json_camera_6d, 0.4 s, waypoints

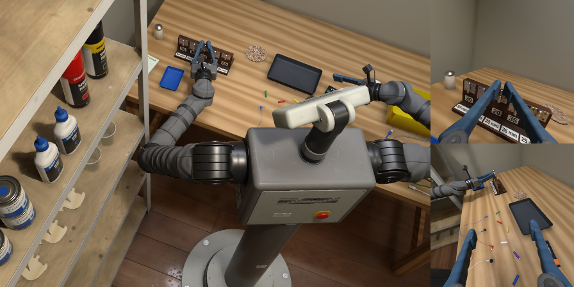R 424 -201 1720, -78 -13 62, 51 -70 50, 124. L -40 -392 1843, 3 -85 53, 100 6 4, 7. Camera 1495, 11 -50 -86
{"right": {"position": [0.424, -0.201, 1.720], "rotation": [-0.369, -0.701, -0.610, 0.509, -0.701, 0.498], "gripper": 0.124}, "left": {"position": [-0.040, -0.392, 1.843], "rotation": [0.069, -0.523, -0.849, 0.997, 0.060, 0.044], "gripper": 0.007}}

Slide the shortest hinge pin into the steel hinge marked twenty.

{"right": {"position": [0.424, -0.201, 1.720], "rotation": [-0.369, -0.701, -0.610, 0.509, -0.701, 0.498], "gripper": 0.124}, "left": {"position": [-0.040, -0.392, 1.844], "rotation": [0.068, -0.523, -0.849, 0.997, 0.060, 0.043], "gripper": 0.015}}
